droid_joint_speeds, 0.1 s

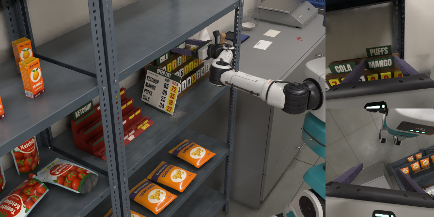R joints 161 29 -118 85 -32 109 -129, 334 -166 346, 0 0 -100, 0 100 0, 128. L joints 90 31 -101 70 5 -72 -81, 783 357 152, 83 55 -8, 55 -83 0, 103. Torso joints 331. Base. Camera -1036 1142 1040, 79 -30 -53, -37 -93 -3

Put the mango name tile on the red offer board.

[0.01, 0.00, 0.00, 0.01, 0.00, 0.00, 0.00, 0.00, 0.09, 0.01, 0.04, 0.04, 0.07, -0.02, -0.11, 0.30, 0.000, 0.000, 0.000, 0.00]
